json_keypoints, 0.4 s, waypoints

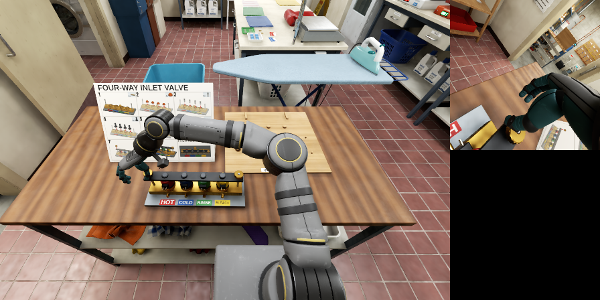R 338 435 975, -2 6 -100, -27 96 6, 40, tips 19 12 104, 20 65 105, 5 65 105. Base. Camera 17 159 1481, 65 1 -76, 1 -100 0
{"arm": {"points": [340.2, 427.3, 1094.3, 346.0, 405.8, 972.7, 329.7, 463.5, 976.5], "thumb": [18.6, 12.1, 104.2], "index": [20.3, 64.8, 105.4], "middle": [5.1, 64.8, 105.2]}, "base": [0.0, 0.0, 0.000]}

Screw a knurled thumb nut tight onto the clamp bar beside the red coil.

{"arm": {"points": [360.9, 431.5, 1093.4, 365.9, 415.3, 971.9, 352.1, 464.1, 975.5], "thumb": [10.6, 21.2, 103.4], "index": [20.3, 64.9, 105.4], "middle": [5.0, 64.2, 105.2]}, "base": [0.1, 0.3, 0.000]}
